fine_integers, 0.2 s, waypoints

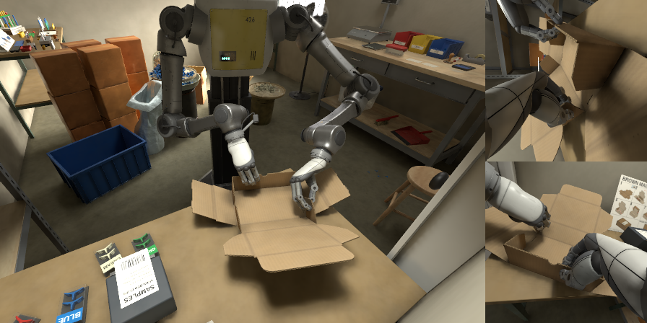R 541 -15 59, 4 35 -94, 100 -9 1, 0, tips 18 47 131, 23 59 133, 7 61 133, -12 61 131. L 687 118 50, 70 3 -72, 0 100 4, 0, tips 17 -42 134, 25 -55 135, 6 -56 135, -11 -56 132. Base. Camera 1121 -199 618, -76 18 -63, 20 98 3
54071,-1519,5885,-21213,-19473,-3896,0,1819,4657,13079,2314,5950,13304,651,6058,13323,-1160,6098,13141,68728,11778,5033,203,23692,517,0,1714,-4187,13386,2509,-5531,13451,648,-5619,13464,-1133,-5571,13164,0,0,0

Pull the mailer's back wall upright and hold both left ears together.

54051,-1559,5124,-21275,-19464,-3873,0,2034,7017,11880,2205,4880,12851,603,5673,13166,-1135,5678,13001,66565,11725,3061,-241,22350,937,8,1924,-6787,12264,2213,-4243,12854,634,-5123,13143,-1163,-5023,12943,-20,55,1
